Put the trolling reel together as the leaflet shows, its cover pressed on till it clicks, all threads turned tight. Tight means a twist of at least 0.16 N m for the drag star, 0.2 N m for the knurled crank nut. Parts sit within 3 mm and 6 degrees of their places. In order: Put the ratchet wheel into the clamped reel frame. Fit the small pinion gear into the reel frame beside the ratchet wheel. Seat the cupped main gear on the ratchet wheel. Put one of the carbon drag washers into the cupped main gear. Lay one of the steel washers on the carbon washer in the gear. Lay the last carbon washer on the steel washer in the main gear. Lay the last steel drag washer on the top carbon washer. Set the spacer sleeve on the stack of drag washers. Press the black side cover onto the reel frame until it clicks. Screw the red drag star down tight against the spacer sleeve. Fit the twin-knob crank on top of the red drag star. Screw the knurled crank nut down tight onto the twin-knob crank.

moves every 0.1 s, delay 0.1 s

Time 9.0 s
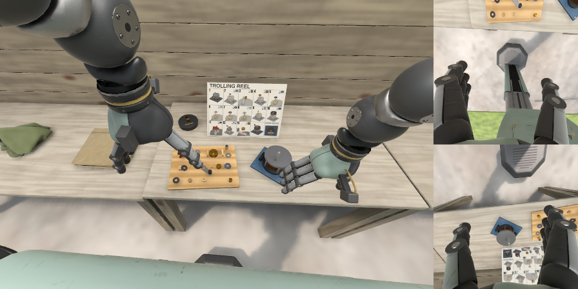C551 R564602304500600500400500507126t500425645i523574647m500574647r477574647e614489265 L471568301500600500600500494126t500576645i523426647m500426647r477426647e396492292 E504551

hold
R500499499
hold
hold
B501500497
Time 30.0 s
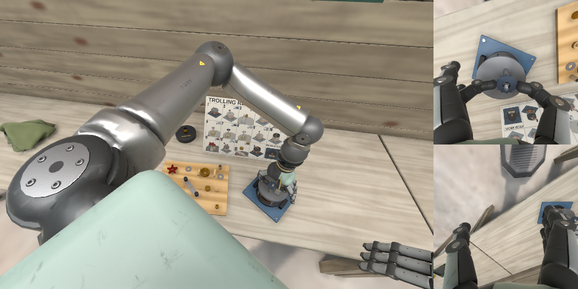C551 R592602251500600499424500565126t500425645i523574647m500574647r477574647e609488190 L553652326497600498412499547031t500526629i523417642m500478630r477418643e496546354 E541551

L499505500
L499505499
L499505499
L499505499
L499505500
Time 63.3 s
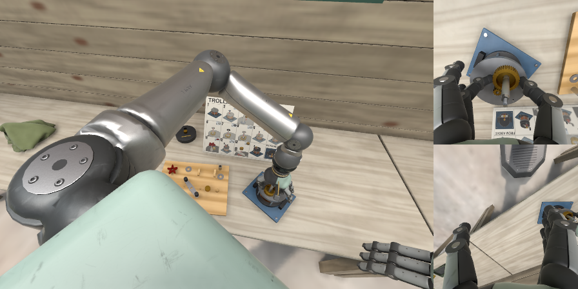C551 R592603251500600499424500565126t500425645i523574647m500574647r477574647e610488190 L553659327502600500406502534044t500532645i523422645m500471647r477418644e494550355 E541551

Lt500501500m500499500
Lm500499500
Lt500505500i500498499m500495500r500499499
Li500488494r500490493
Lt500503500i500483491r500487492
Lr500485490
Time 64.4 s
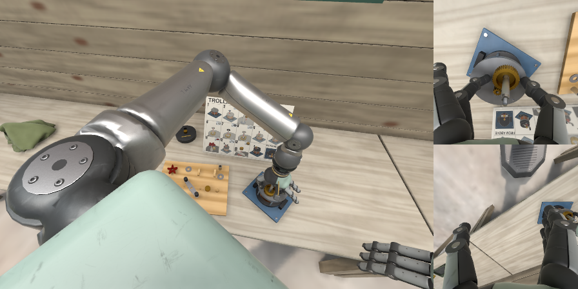C551 R592603251500600499424500565126t500425645i523574647m500574647r477574647e610488190 L553658327502600500406502534054t500536645i523400631m500465647r477399630e494550355 E541551

Re501500502 L498493500r500498498e500493500
L499494500r500496497
hold
Lr500498498
hold
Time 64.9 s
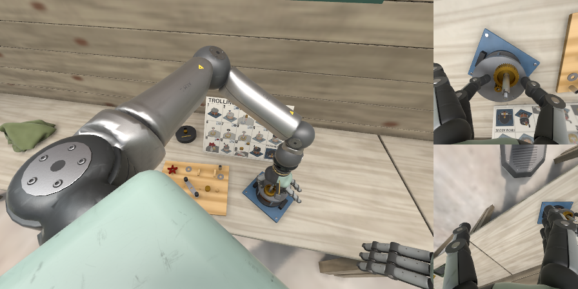C551 R592603251500600499424500565126t500425645i523574647m500574647r477574647e610488191 L553656327502600500406502534054t500536645i523397629m500465647r477398629e494548355 E541551

hold
Lt500501500m500499500
Lt500509503m500491502
Lt500523504m500477503
Lt500533501m500467501
Lt500531498m500470498
hold
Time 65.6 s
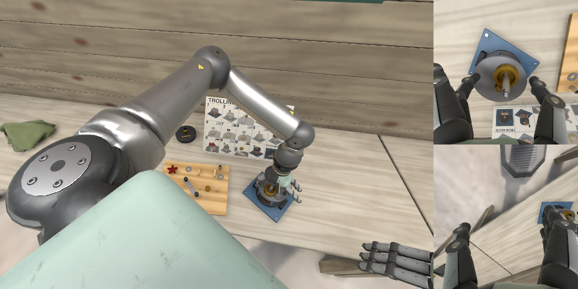C551 R592603251500600499424500565126t500425645i523574647m500574647r477574647e610488190 L553656327502600500406502534103t500559649i523397629m500439650r477397629e494548355 E541551

Lt500512497
Lm500497499
hold
L497498498t500499499m500502499
L495495495500501500500t500494500m500506500
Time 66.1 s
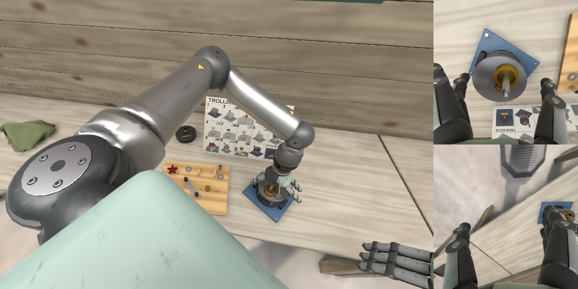C551 R592603251500600499424500565126t500425645i523574647m500574647r477574647e610488190 L553656327502600500406502534126t500575645i523397629m500427647r477397629e494548355 E541551

L488494493500503500500t500491500m500509500
L476494491500505500500t500490500m500510500
L464496492500508500500t500490499m500510499
L454498495500510500500t500492499m500510499
L451501498500511500500t500494500m500511500e466498511
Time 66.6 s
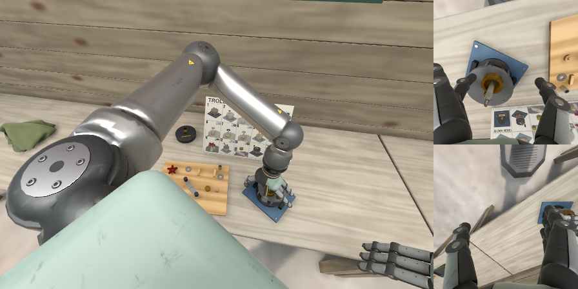C551 R592603251500600500424500565126t500425645i523574647m500574647r477574647e609488190 L541654323502600500410502543104t500562645i523397629m500441647r477397629e488547358 E541551

L450504500500512500500t500494500m500511500e464498510
L450506502501512501500t500493500m500512499e462499508
Re500502501 L450507503501511501500t500492499m500512494e459502506
L450507504500511501500t500492500m500512490
L449508504500512501500t500492500m500511487e446513503
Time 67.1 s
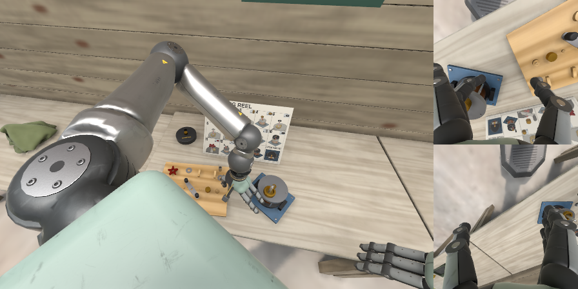C551 R592605251500600499424500565126t500425645i523574647m500574647r477574647e611488192 L514658323501600500421501561077t500553645i523397629m500459643r477397629e468547362 E541551

L452506505501512500500t500491497m500510489e443514499
L450509505501512500500t500491494m500503493e438517493
L450509507501511501500t500490491m500503497e437514488
L451510507500511501500t500491488m500502499e436511482
L452510508500512501500t500490488e439508476
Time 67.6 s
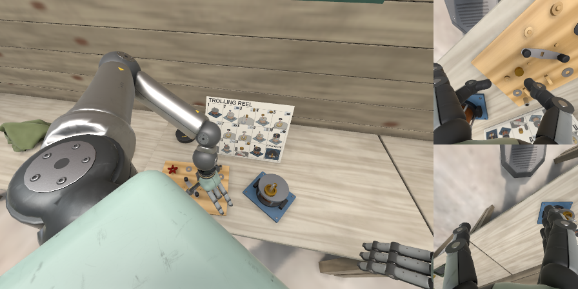C551 R593603251500600499424500565126t500425645i523574647m500574647r477574647e610488190 L488662327501600500436500577053t500540639i523397629m500469631r477397629e435554360 E541551

L452511509501512501500t500492495e441503473
L452511509501512500500t500500503i500502501m500506498r500502502
L453511510501512500500t500504502i500501500m500501500r500501500
L455511510501511501500t500500498i500500499r500500499
L460511511501510501500t500497496r500499499
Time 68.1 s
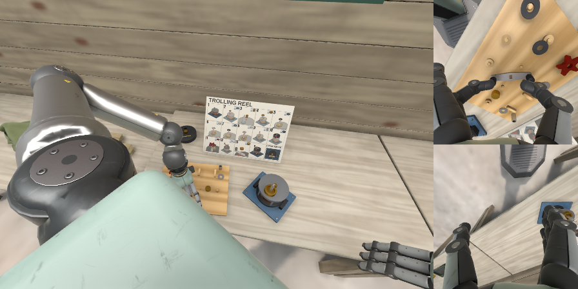C551 R593603251500600499424500565126t500425645i523574647m500574647r477574647e611488191 L463668332500600501454499589044t500535633i523399630m500474630r477399630e404554344 E541551

L465511511500509501500t500499499i500499500m500501500
L472510511500508500500t500497499i500501501m500507498r500501501
L477508510501506500500t500500499i500500501m500499500r500500501
L484507509501504500500m500499500
L490506509500503500500t500498499i500499499m500496501
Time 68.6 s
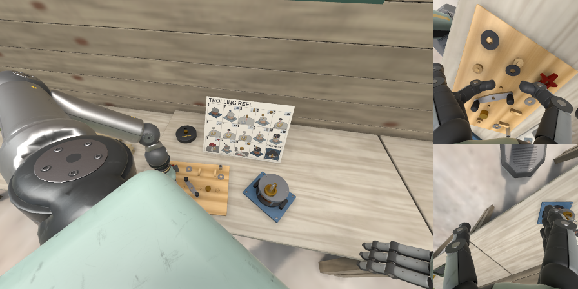C551 R593603251500600499424500565126t500425645i523574647m500574647r477574647e611488191 L446673338499600501467499595039t500532630i523398630m500475630r477398629e391551331 E541551

L495504506
L499502504m500498501
Lt500499500
hold
hold
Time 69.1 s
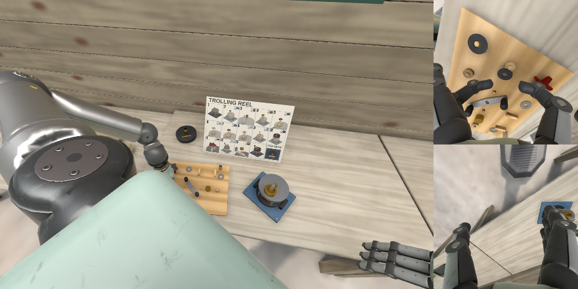C551 R593603251500600499424500565126t500425645i523574647m500574647r477574647e611488191 L444675341500600501469499595041t500530629i523398629m500472631r477397629e391551331 E541551

hold
hold
L501499498
hold
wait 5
L501506498
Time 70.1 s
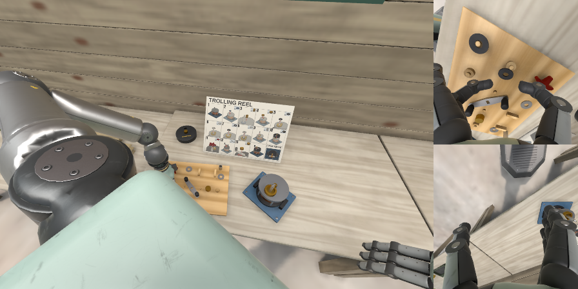C551 R593603251500600499424500565126t500425645i523574647m500574647r477574647e611488191 L445675341499600501469499595041t500530629i523398629m500472631r477397629e391551331 E541551

L501512498
L501516499
L501517499
L499514498
L498508498500500500500
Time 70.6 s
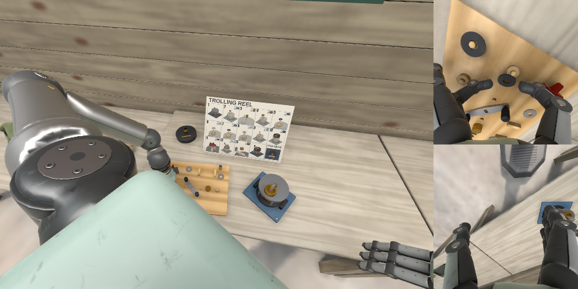C551 R593603251500600499424500565126t500425645i523574647m500574647r477574647e611488191 L445683340499600500469499595041t500530629i523398629m500472631r477397629e395554336 E541551

hold
L499500499
hold
hold
hold
hold
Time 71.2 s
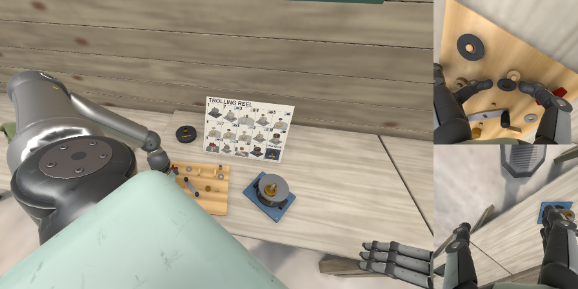C551 R593603251500600499424500565126t500425645i523574647m500574647r477574647e611488191 L444684340499600500469500595041t500530629i523398629m500471631r477397629e396554337 E541551

hold
hold
hold
L500500499
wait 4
Lt500496500m500503500
Lt500494500m500505500
hold
Lm500505500
L500500499m500505500
Lt500498500m500505500
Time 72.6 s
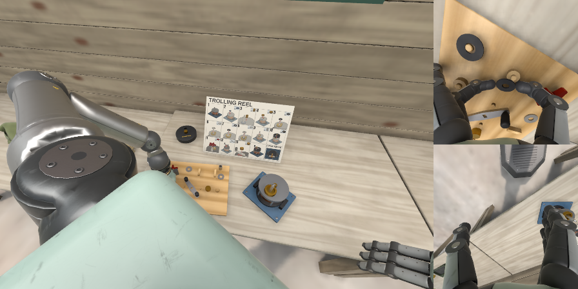C551 R593603251500600499424500565126t500425645i523574647m500574647r477574647e611488191 L444685340499600500469499595031t500525629i523398629m500476630r477397629e396554337 E541551

Lt500498500m500505500
Lt500501500m500501500
Lt500499498i500503503m500504498r500504503
Li500506505r500506505
Lt500497498i500506505m500505498r500506505
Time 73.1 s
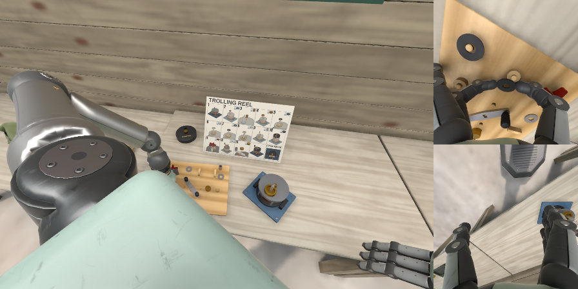C551 R593603251500600499424500565126t500425645i523574647m500574647r477574647e611488191 L444685340499600500469499595028t500525629i523398630m500479630r477399630e397554337 E541551

Lt500497499i500506505r500506505
Li500506505r500506505
Lt500497500i500506505r500506505
Li500506505m500504499r500506505
L500495500i500506505r500506505
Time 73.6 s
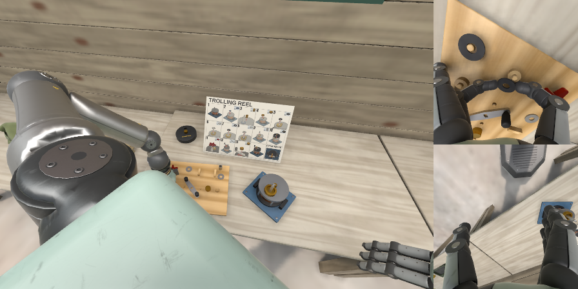C551 R593603251500600499424500565126t500425645i523574647m500574647r477574647e611488191 L444684340500600499469500595026t500524628i523402633m500480630r477402633e396554337 E541551

L500488500m500505499r500506505
L505476499501499500500
L514462496501497499500
L527456494501493498500t500497499i500502501r500502501
L540459492500490497500
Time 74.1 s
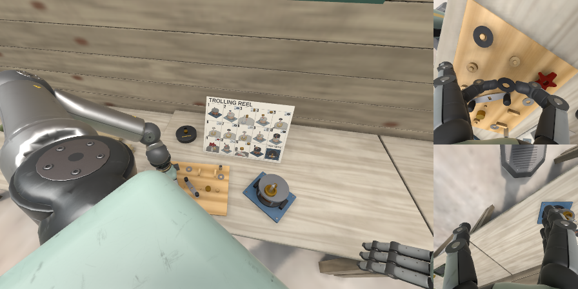C551 R593603251500600499424500565126t500425645i523574647m500574647r477574647e611488191 L449672339501600501466500594026t500523628i523408638m500480631r477408638e392552332 E541551

L550464491500488497500
L555470491500487496500i500503502m500506497r500503502
L557475491500486496500i500504503r500504502
L556479490499486496500
L558481489499486495500t500497500i500501501
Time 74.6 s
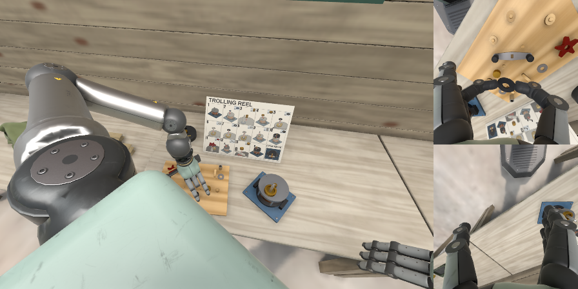C551 R593603251500600499424500565126t500425645i523574647m500574647r477574647e611488191 L477655336508600502445502584025t500523628i523411640m500480631r477413641e403553343 E541551

L558483489499486495500i500498498r500504502
L559485489499486495500e561499528
L560486489499485495500e564497524
L559488490499485495500e562499517
L559490489498485495500e560501512
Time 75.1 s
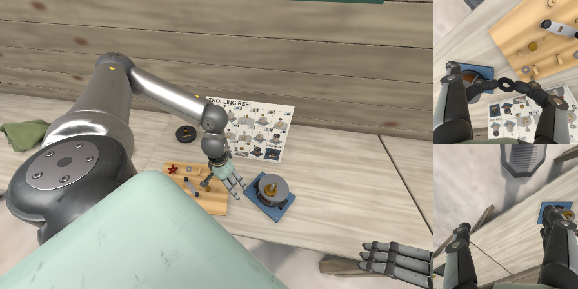C551 R593603251500600499424500565126t500425645i523574647m500574647r477574647e610488191 L509647331516599504426509566026t500523629i523414642m500480631r477417642e433554359 E541551

L558491489498486495500e557500508
L558492490498486494500e555501502
L553494491498487494500e548502498
L546496491498489495500
L537499493498491496500
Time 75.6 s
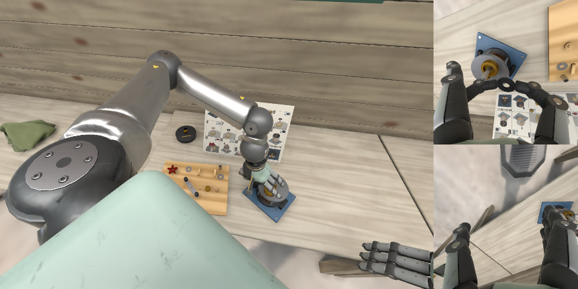C551 R592603251500600499424500565126t500425645i523574647m500574647r477574647e610488190 L540644327523597506412518545026t500523629i523415642m500480631r477417643e463554363 E541551

L530501495498493497500
L520502496499495498500
L512503497500497498500
L505503499
L500501500500499499500
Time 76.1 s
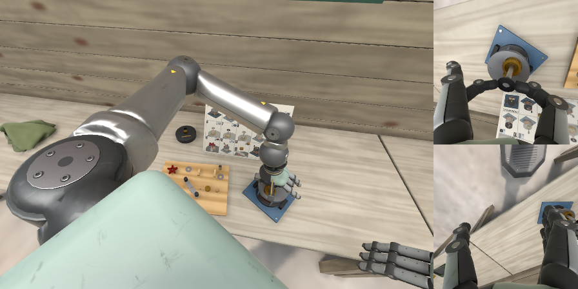C551 R592603251500600499424500565126t500425645i523574647m500574647r477574647e610488190 L553645325527596506409523535026t500523629i523415642m500480631r477417643e476556361 E541551

L499499500
hold
hold
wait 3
L498500500
hold
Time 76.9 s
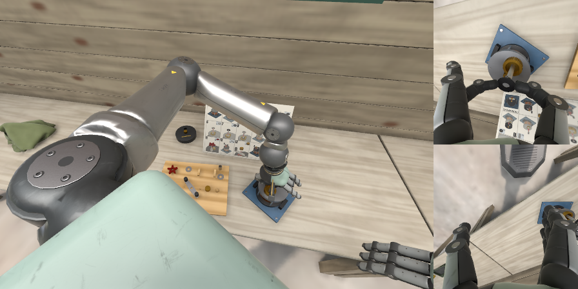C551 R592603251500600499424500565126t500425645i523574647m500574647r477574647e610488190 L553645325527596506409523534026t500523629i523415642m500480631r477417643e476557361 E541551

hold
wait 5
L499500500500499500500
L500502500500498500500
L500504499
L499505499
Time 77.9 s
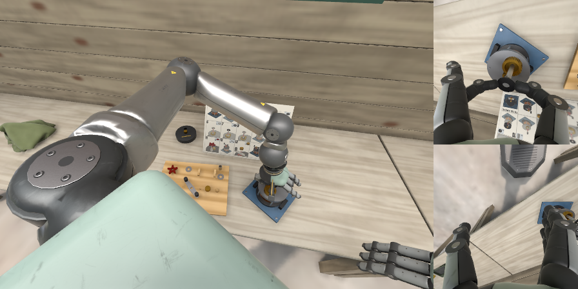C551 R592603251500600499424500565126t500425645i523574647m500574647r477574647e610488190 L553646325527596507409523533026t500523629i523415642m500480631r477417643e476557361 E541551

L498506499
L498505499
L499505500
L499505500
L499505500
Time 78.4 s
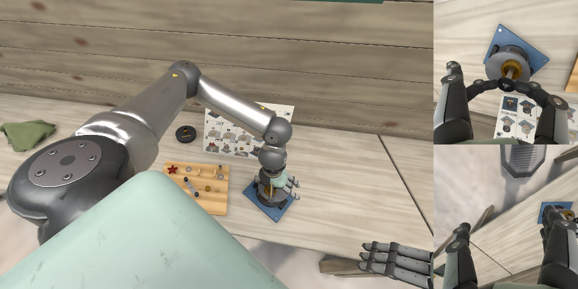C551 R592603251500600499424500565126t500425645i523574647m500574647r477574647e610488190 L553649325527596507408523533026t500523629i523415642m500480631r477417643e476559360 E541551

L499505499
L499505499
L499505499
L499499499
hold
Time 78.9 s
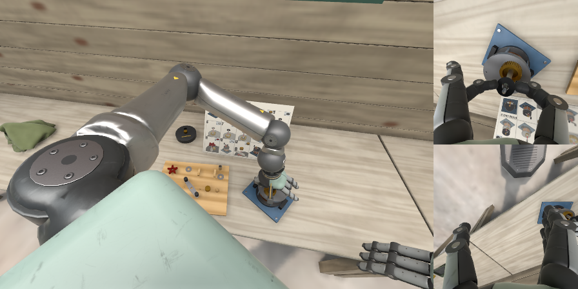C551 R592603251500600499424500565126t500425645i523574647m500574647r477574647e610488190 L553652325527596507408523533025t500523629i523415642m500480631r477417643e476561360 E541551

Lt500497499i500494496m500503499r500501500
Lm500502500
L499499500m500502500
Lt500498499m500502500
Lt500497499m500503500
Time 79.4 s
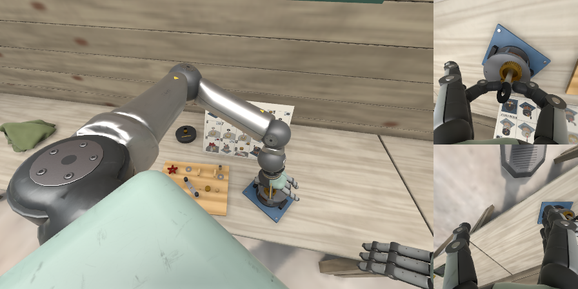C551 R592603251500600499424500565126t500425645i523574647m500574647r477574647e610488190 L553651325527596507408523533015t500519628i523412641m500487628r477418643e476561360 E541551

hold
L499495500m500503500
L498490500t500498500
L498486499t500498500m500503499
L498486499t500498500m500503499
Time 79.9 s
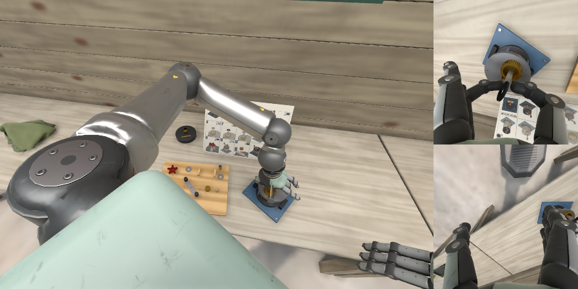C551 R592603251500600499424500565126t500425645i523574647m500574647r477574647e610488190 L553649325527596507409523533010t500517627i523412641m500489629r477418643e476560360 E541551

L499489500t500498500m500503499
L500493500t500497500m500502500
L499496499t500499501i500486489m500499502r500479486
L499498499t500497501m500502502
Lt500496501m500503502r500483488
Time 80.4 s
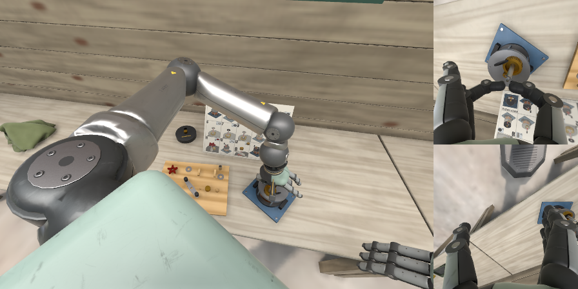C551 R592603251500600499424500565126t500425645i523574647m500574647r477574647e610488190 L553645325527596507408523533005t500514628i523410639m500492629r477414641e476557361 E541551

Lt500495501i500493494m500504501
Lt500495500m500504500
Lt500496500m500502500
Lt500500499i500499499
Lt500499499i500501501m500504498r500502502
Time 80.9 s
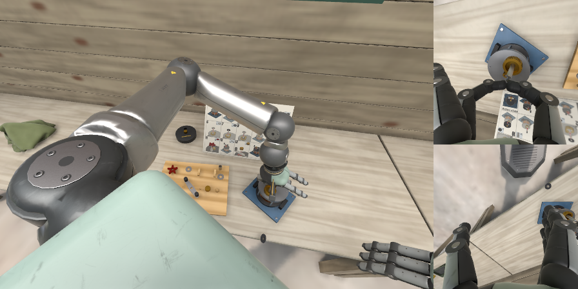C551 R592603251500600499424500565126t500425645i523574647m500574647r477574647e610488190 L553645325527596507408523533000t500509629i523398630m500494631r477398629e476557361 E541551

Li500503503r500505504
Lt500498499i500504504r500506505
Li500505504r500506505
Lr500506504
Lr500506504
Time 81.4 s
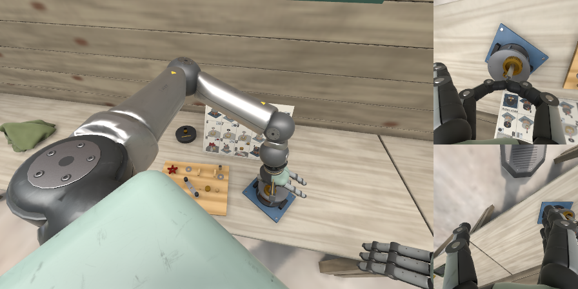C551 R592603251500600499424500565126t500425645i523574647m500574647r477574647e610488190 L553645325527596507408523533000t500510629i523402633m500495631r477403634e476557361 E541551

Li500499499
Lr500502502
hold
Lr500501501
hold
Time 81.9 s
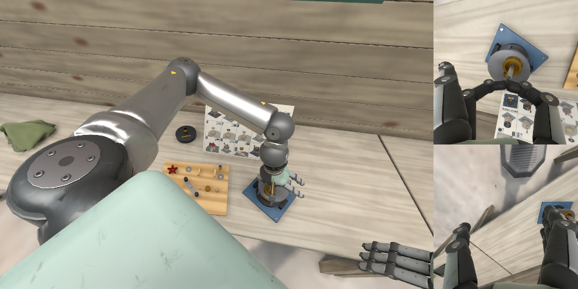C551 R592603251500600499424500565126t500425645i523574647m500574647r477574647e610488190 L553645325527596507408523533000t500510629i523407637m500495631r477408638e476557361 E541551

hold
Lt500499499
hold
hold
hold
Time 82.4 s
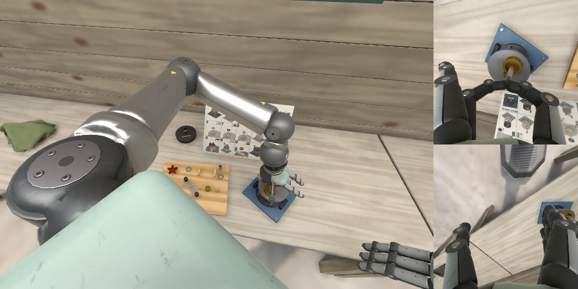C551 R592603251500600499424500565126t500425645i523574647m500574647r477574647e610488190 L553645325527596507408523533000t500510629i523407637m500495631r477409638e476557361 E541551

hold
hold
Lm500502498
hold
hold
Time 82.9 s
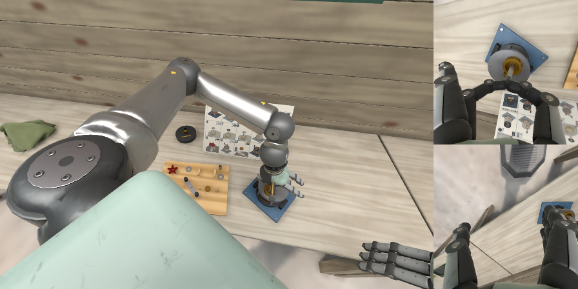C551 R592603251500600499424500565126t500425645i523574647m500574647r477574647e610488190 L553645325527596507408523533000t500510629i523407637m500495631r477409638e476557361 E541551

hold
hold
hold
hold
hold
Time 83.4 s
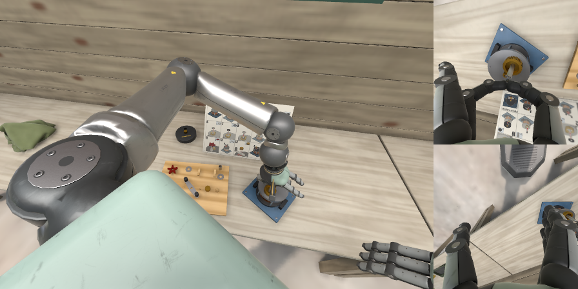C551 R592603251500600499424500565126t500425645i523574647m500574647r477574647e610488190 L553645325527596507408523533000t500510629i523407637m500495630r477409638e476557361 E541551

hold
hold
hold
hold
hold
